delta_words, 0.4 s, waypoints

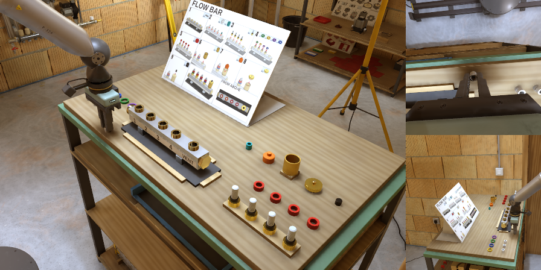R -269 620 883, 0 100 0, -68 0 73, 16. Base. Camera 668, 1 59 80, 100 -2 0

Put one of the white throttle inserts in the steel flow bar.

R right 3 up 38 close 16
